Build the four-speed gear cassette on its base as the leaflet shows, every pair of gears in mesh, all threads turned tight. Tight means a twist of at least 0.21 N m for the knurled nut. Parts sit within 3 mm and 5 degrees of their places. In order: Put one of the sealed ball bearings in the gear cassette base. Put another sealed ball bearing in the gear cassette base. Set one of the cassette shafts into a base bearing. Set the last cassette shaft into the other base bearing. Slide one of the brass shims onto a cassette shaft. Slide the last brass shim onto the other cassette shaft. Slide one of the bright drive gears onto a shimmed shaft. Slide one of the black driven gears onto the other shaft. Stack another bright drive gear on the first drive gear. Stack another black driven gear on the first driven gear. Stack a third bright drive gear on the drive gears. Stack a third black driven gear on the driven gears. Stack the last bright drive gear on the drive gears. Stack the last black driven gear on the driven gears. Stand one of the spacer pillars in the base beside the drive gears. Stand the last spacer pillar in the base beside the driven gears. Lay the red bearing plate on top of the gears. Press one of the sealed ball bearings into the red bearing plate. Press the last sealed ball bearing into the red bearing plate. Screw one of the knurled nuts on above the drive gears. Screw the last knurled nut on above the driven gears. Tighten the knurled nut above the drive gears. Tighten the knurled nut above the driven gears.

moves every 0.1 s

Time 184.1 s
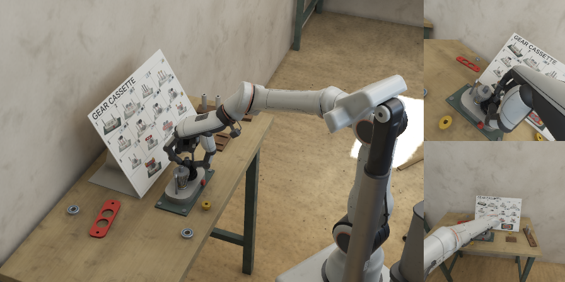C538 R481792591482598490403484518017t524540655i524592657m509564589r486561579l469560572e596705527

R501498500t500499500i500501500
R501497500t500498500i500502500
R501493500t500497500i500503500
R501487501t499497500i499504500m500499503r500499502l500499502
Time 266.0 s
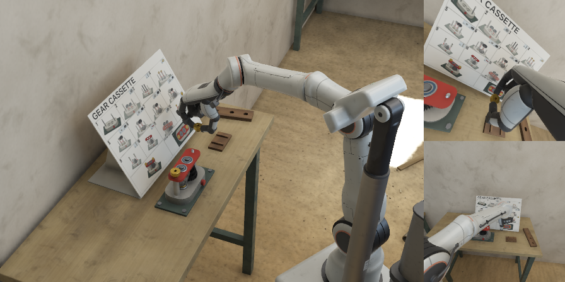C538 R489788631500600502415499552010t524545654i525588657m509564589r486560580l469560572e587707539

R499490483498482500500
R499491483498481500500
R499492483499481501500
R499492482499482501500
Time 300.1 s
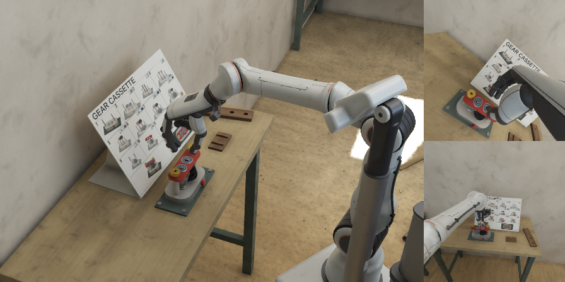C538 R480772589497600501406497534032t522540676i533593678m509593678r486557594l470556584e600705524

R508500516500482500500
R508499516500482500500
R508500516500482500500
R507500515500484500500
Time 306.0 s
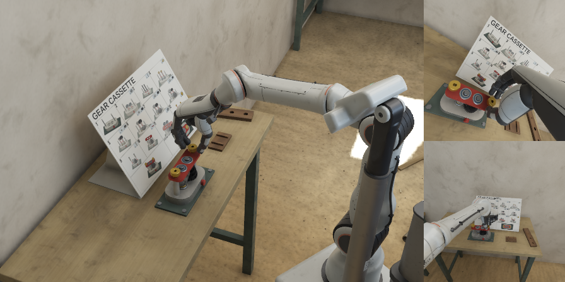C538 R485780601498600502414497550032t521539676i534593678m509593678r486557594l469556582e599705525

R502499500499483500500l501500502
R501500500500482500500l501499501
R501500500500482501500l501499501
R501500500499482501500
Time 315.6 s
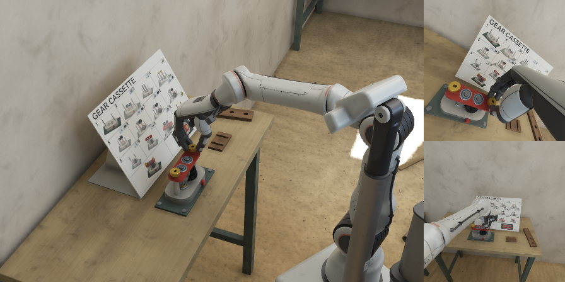C538 R485780601497600501417497555016t514547675i535582677m508586678r486560580l469560572e600705524

R501499501500519500500
R501499500500519500500t517527491i496488496
R501500500500519499500
R500500499500518499500t518527491i496485495
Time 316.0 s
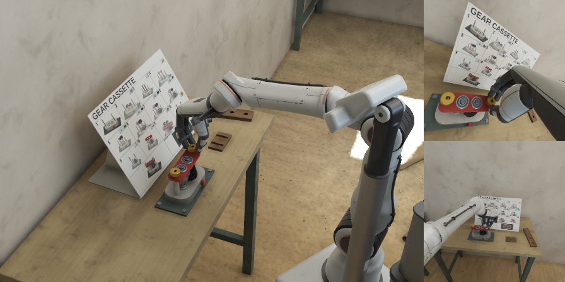C538 R486780602498600502435497576016t514547675i534585678m509584677r485561579l469560572e600705524

R500499499500512500500
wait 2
Rt513521494i497489496m499490496
Rt505507499i499496499m500497499
Rt500499500i500501500m500501500
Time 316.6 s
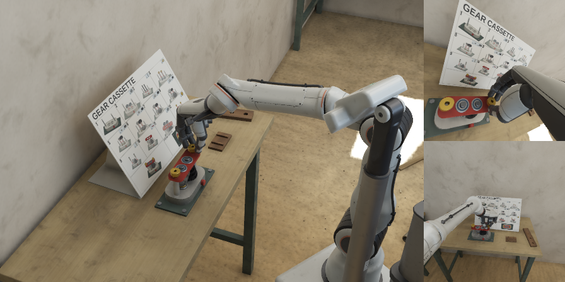C538 R485780601498600503442497582018t515545676i534585678m509585678r485561579l469560572e600705525

R501499499t500499500
Rt501499500i500502500m500501500
Rt501498500i500502500m500502500
R501499500500498500500t502495500i500507500m500506500r500499502l500499502
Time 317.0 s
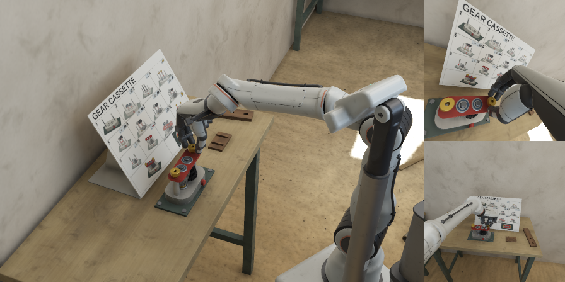C538 R485780601498600503443497582024t516543676i534588678m509588678r485561580l469560572e600705525

R501499500500495500500t504495500m500507499
R501499500500492500500t504498501m500504500r500497508l501497507
R501499500500488500500r500498506l502496506
R502500500500484500500t502500500l501498507
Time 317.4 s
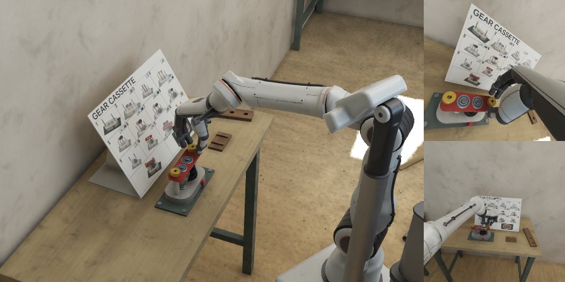C538 R485780601498600502431497572033t520540677i534593678m509594678r486558587l470555579e600705524

R502500501500483500500r500500503l501500505
R501499501500482501500t501500500r500500503l500501504
R501499501500482501500r500500503l501500503
R501499501500483501500r500500503
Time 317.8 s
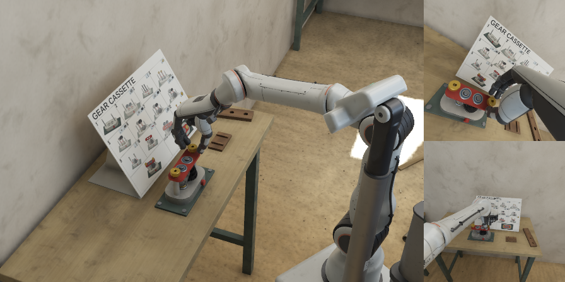C538 R485780601498600502414497551033t521540677i534593678m509594678r486558591l470556584e600705524

R501499500500483501500r500500503
R501499500499482500500r500499502
R501500500499482500500
R501500501500482501500
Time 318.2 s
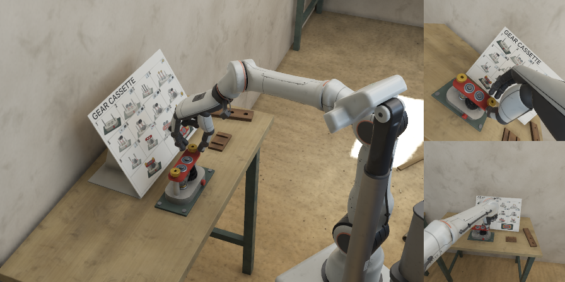C538 R485780601497600501403497525032t521540677i534593678m509594678r486557593l470555585e597705527

R502500501500483501500
R501499500499483500500
R501499500499482500500
R501500500500484500500
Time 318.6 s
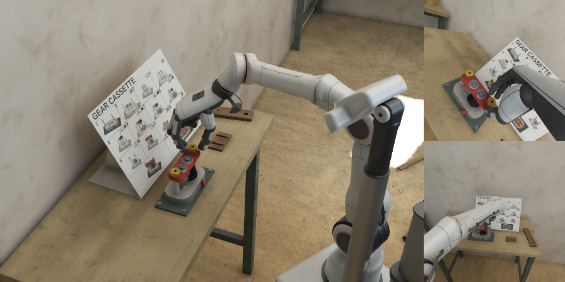C538 R485780601497600500400497502032t521540677i534593678m509593678r486557593l470555585e592706532

R501500501500486500500
R501500500500490500500
R501500500499494500500
R501499500499497500500
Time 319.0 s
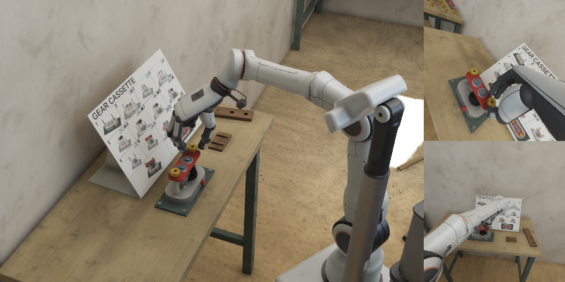C538 R485780601496600500401496486032t521540677i534593678m509593678r486557593l470555585e589706535

R501499500
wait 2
Rt500506500i500494500m500495500
hold
Rt500505500i499493500m500494500
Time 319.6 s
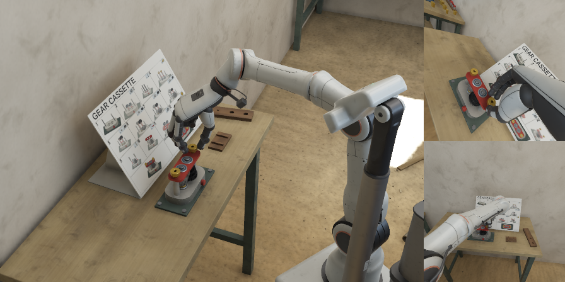C538 R485780601497600499401496485026t521543677i534590678m509591678r486557593l470555585e589707536

Rt500500499i499494500m500495500
Ri500494500m500495500
R501500500t501506499i500497499m500498499
Rt502519496i499493497m500494497r500501497l500501497
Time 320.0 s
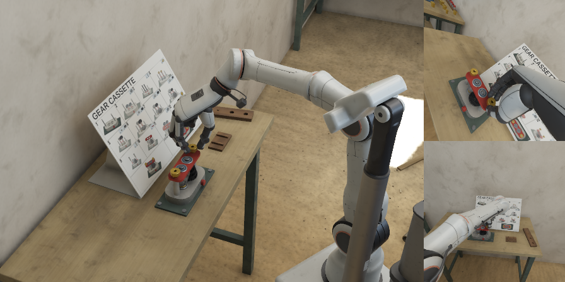C538 R485780601496600499401496485021t521543677i534584679m509585678r486557593l470555585e589707536

Rt503528491i498489495m499490494r500500496l501500496
R501499500500504500500t503530490i497486495m499487494r500500496l501501496
R500499500500512500500i497485495r500500496l501501496
R500499499500517500500r500501496l501501496
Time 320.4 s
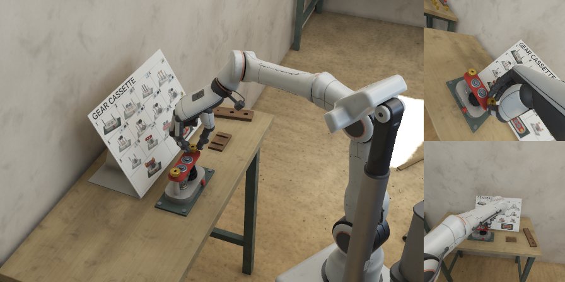C538 R486780601497600499400497496017t519546676i534584678m508585677r486557587l470557579e590706534

R500499500501518500500i497486495r500501496l500501497
R500499500501518500500t507529490r500501496l500501497
R501499500501519500500
R501499501501519500500t510529490m500486494r500501496l500501497
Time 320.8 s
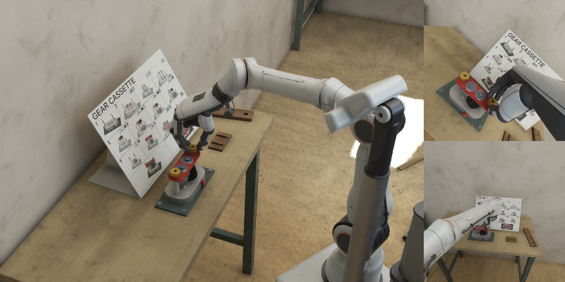C538 R486780601497600500402497521017t515546676i534582678m508586678r486558583l470558576e595706528

R501499501500519500500
R501499501500519500500t512529491r499502498l500501497
R501499502501519500500
R501499502501519500500t514528490i497489496m499483493r499502499
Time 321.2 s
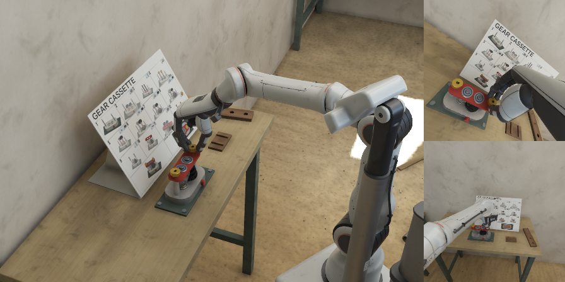C538 R485780600497600501413497550016t514547676i534581677m509587678r486560580l469559572e599705525

R501500502501519500500
R502500502501519500500t517529490r500501499
R502499502501519499500
R501500501500519499500t518528490i496488495
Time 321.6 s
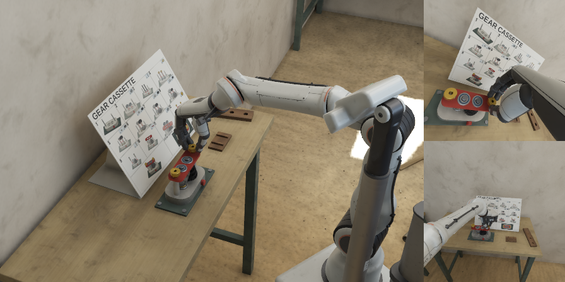C538 R485780601498600502427497569016t513547676i535582678m510587678r486561580l469559572e600705524

R501500500500519500500
R501499500500516500500t520529490i496485494m498485493
hold
hold
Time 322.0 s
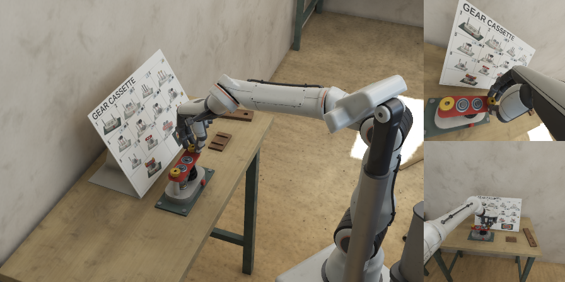C538 R486780601498600503443497582016t517547676i535584678m508584677r486561579l469559572e600705525

hold
Rt513522493i496488496m500490496
R500498500t504507499i499496499m500497499
Rt500499500i500501500m500501500
Rt500499500i500501500m500501500
Rt501499500i500502500m500502500
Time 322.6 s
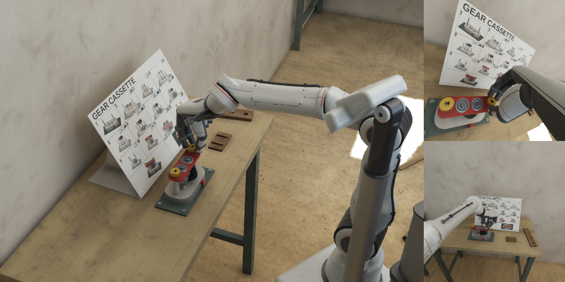C538 R485780601498600503443497582021t516544676i535586678m508586678r486561579l469559572e599705525

Rt501499500i500502500m500502500
R501499500500498500500t502495500i500507500m500506500r500499502l500499502
R501499500500496500500t504494500i499506500m501506500
R501500500500492500500t504497500m501504500r500497508l501497507
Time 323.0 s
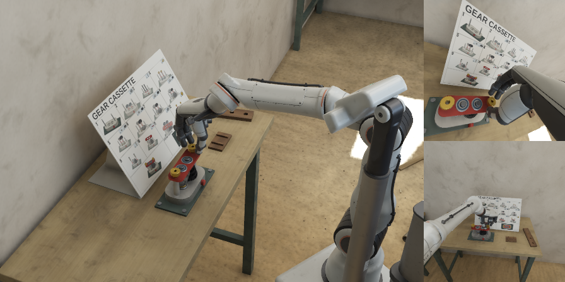C538 R485780601498600502439497579032t519539676i534592678m509593678r486560582l469558574e600705525

R501500500500487500500r500498506l501498504
R502499500500484500500t501501500l501498507
R502499500500483501500r500500503l501499506
R501499500500482501500
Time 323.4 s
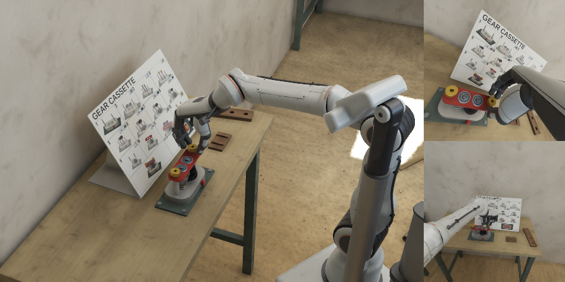C538 R485780601498600502422497562032t521540676i534593678m509593678r486558589l470555583e600705524

R501499501500482501500r500500503
R501499501500482501500r500500503l500500501
R501500501500483500500r500500503
R501500500499483500500
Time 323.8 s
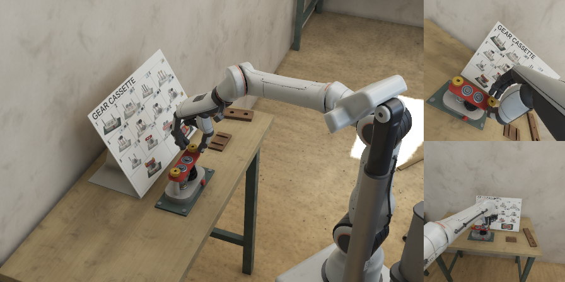C538 R485780601498600502408497538032t521540676i534593678m509593678r486558593l469555584e599705525

R501500500499482501500r500499502
R501499501500483501500
R501499501500483500500
R501500500499482500500
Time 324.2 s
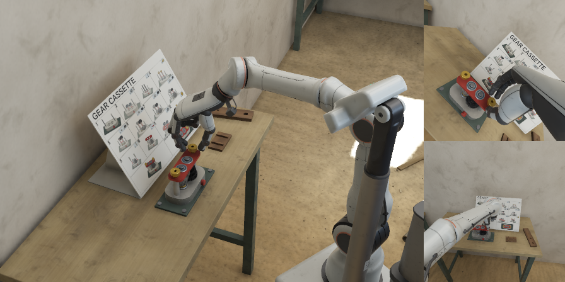C538 R485780601497600501401497512032t521540676i534593678m509593678r486557594l469555584e595706529

R501500500499482500500
R501499500500484500500
R501499501500486500500
R502500500499490500500
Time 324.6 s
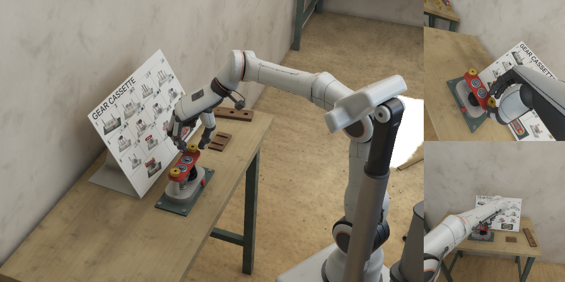C538 R485780601497600500401497489032t521540676i534593678m509593678r486557594l469555584e590706534

R501500500499494500500
hold
R501499500500499500500
hold
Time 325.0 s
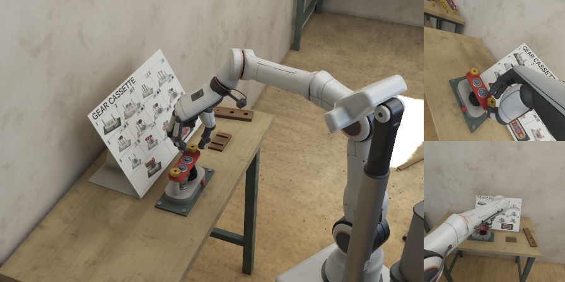C538 R485780601497600500401497485032t521540676i534593678m509593678r486557594l469555584e589706536

hold
Rt501503500i500496500m500497500
Rt501505500i500494500m500495500
Ri500494500m500495500
Rt500504500i500494500m500495500
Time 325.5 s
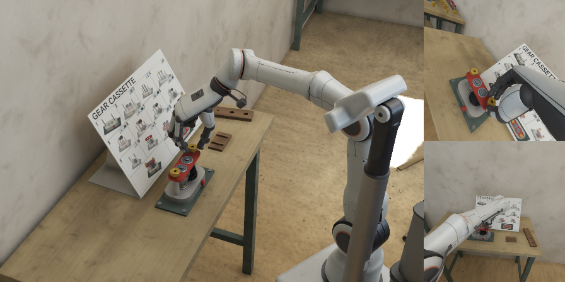C538 R485780601497600500401497485025t521543677i534588678m509589678r486557594l469555584e589707536

Rt500499500i500494500m500495500
Ri499498500m500495500
R501500500t501511497i498495498m500496498r500501498l501500499
Rt502523494i498490496m499493496r500500496l501501497
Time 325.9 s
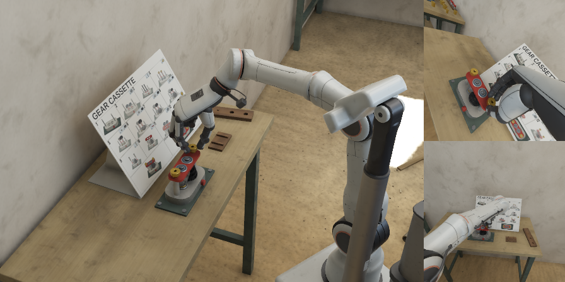C538 R485780601497600500401497485020t521543676i534584679m509585678r486557593l469555584e589707536

R502500500500502500500t503530490i498486495m499489494r500500496l501501496
R501499500500508500500r500500496l501501496
R501499500500514500500i497485495m500487495r500500496l501501496
R501499500500518500500r500500496l501501497
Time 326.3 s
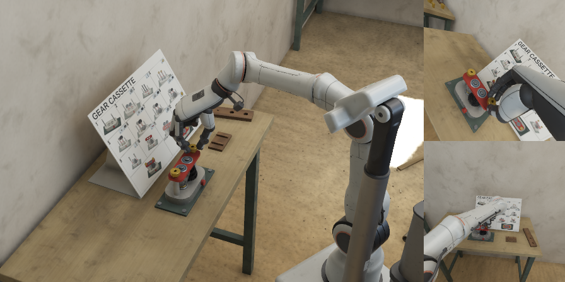C538 R486780601497600499400497500017t519546676i535583678m509585678r486557587l470557578e591706533

R500499500500519500500m500487494r500501496l500501497
R501499500501518500500t507528491r500501496l500501497
R501499500501518500500
R501500501501518500500t510528491i497487495m498485494r499501497l500501497
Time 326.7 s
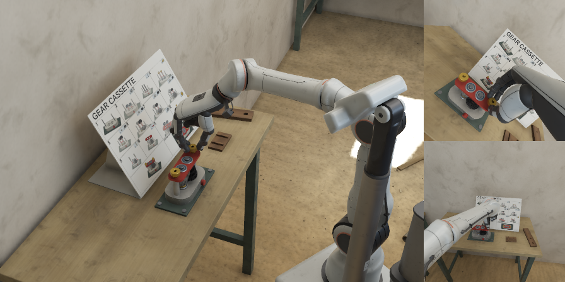C538 R485780601497600500403497524017t515546676i535581678m510587678r486558583l470558575e596705528

R501500501501518500500
R501500501501519500500t512528491i497489496m499484493r499502498l500501498
R501499502500519500500
R501499502500519500500t514527491r500502498
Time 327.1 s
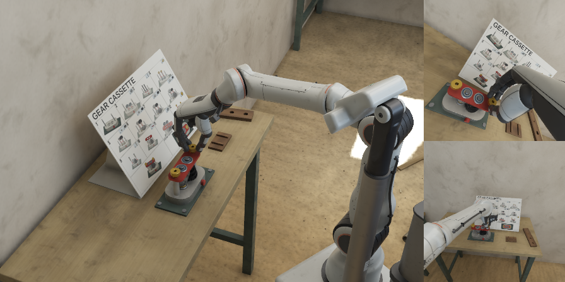C538 R485780601497600501413497549016t515547676i535580677m509587678r486560581l469559572e599705525

R502500502501519500500
R502500502501519499500t516528491i496490496
R502500502500519499500
R503500503500519499500t508526491m498481492
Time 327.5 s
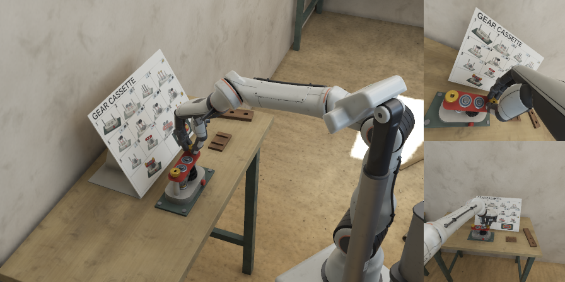C538 R484780600497600502432497573010t529551675i533578677m509588679r486561579l469559572e600705524

R504500504501518499500
R505500504501512499500t496518493m499480491
Rt493515494i498493497m499478490
Rt492516494i499492497m499484493
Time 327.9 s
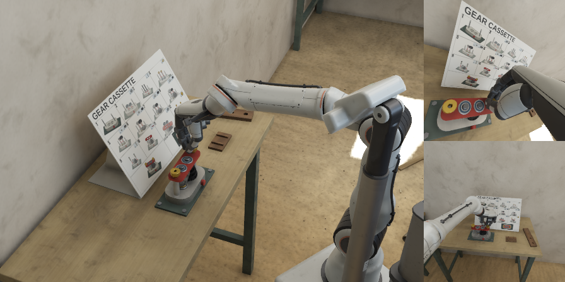C538 R484780600497600503443496582003t532557673i532575676m509587678r486561579l469559572e599705525

hold
Rt495516494
R507500503t492504498i500503500m499493496r500499502l501499502
Rt490481502i502518502m500511499r500497509l501497508
Rt490472503i502526502m500519499r500498508l500499508
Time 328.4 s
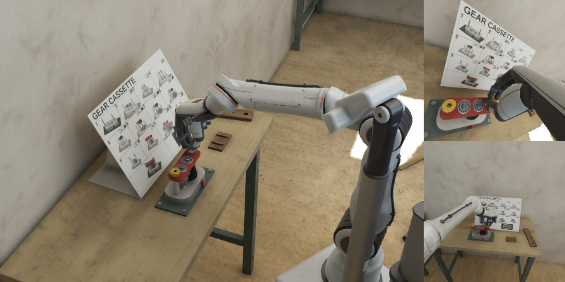C538 R485779601497600503443496582022t529547675i534587677m509593677r486558586l470557577e600705525

Rt489468503i500528501m500522500l501498509
Rt495476501i499520500m500514500r500500503
R501498500t498489500i499510500r500500503
R501493500t500498500r500500503
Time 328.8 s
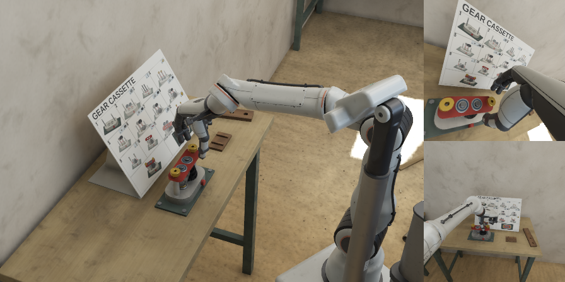C538 R485779601498600503443496582071t521519676i534612678m509612678r486558591l470555584e600705525

R501487500r500500503l500500501
R502475499500498500500
R504465498500496500500r500499502
R509462497500491500500
